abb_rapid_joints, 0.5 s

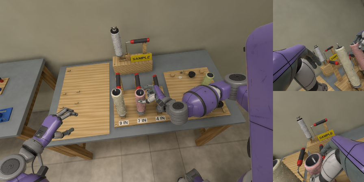R joints 85 31 -84 122 0 -89 152, 533 7 258, 59 59 -55, 70 -71 -1, 34, tips 14 13 124, 15 78 126, 6 45 63, -11 43 56. L joints 54 55 -5 78 115 -71 -53, 550 334 312, 27 -53 -81, -58 58 -57, 51, tips 15 -14 124, 24 -80 125, 6 -79 125, -10 -40 66. Torso joints 448. Base. Camera 212 189 861, 49 -24 -84, -51 -86 -6
T_ROB_R: MoveAbsJ [84.7,30.6,-83.7,122.4,0.3,-89.1,152.1], vmax, fine, tool0;
T_ROB_R: g_MoveTo 33.6;
T_ROB_R: Set_thumb [14.1,13.0,124.1];
T_ROB_R: Set_index [14.5,78.4,125.5];
T_ROB_R: Set_middle [6.4,44.7,62.9];
T_ROB_R: Set_ring [-10.7,43.0,56.0];
T_ROB_L: MoveAbsJ [54.2,54.7,-4.6,77.6,114.9,-70.7,-53.2], vmax, fine, tool0;
T_ROB_L: g_MoveTo 50.6;
T_ROB_L: Set_thumb [15.1,-13.8,124.3];
T_ROB_L: Set_index [23.8,-79.5,125.2];
T_ROB_L: Set_middle [6.0,-79.4,125.3];
T_ROB_L: Set_ring [-10.0,-40.3,66.0];
Set_torso [448.0];
Set_base [0.0,0.0,0.0];

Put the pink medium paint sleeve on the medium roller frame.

T_ROB_R: MoveAbsJ [82.3,30.5,-83.5,121.3,-2.0,-87.9,151.9], vmax, fine, tool0;
T_ROB_R: g_MoveTo 18.3;
T_ROB_R: Set_thumb [15.0,27.9,122.2];
T_ROB_R: Set_index [16.2,62.7,122.9];
T_ROB_R: Set_middle [6.5,44.7,62.8];
T_ROB_R: Set_ring [-10.7,43.1,56.0];
T_ROB_L: Set_thumb [15.1,-13.9,124.3];
T_ROB_L: Set_ring [-10.0,-40.3,66.1];
Set_base [0.2,0.1,0.0];
